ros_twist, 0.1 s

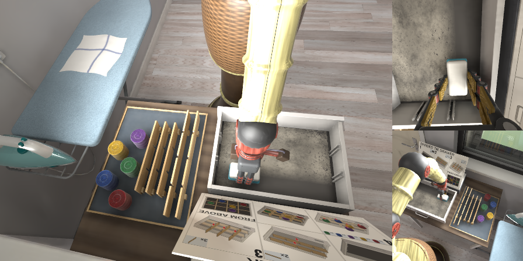R 578 -206 45, 0 0 -100, 92 -38 0, 49. Camera 773 -332 728, -49 1 -87, 22 97 -11

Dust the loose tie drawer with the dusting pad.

twist: {linear: {x: -0.125, y: -0.034, z: -0.003}, angular: {x: 0.00, y: 0.00, z: 0.00}}
gripper: {position: 0.039}
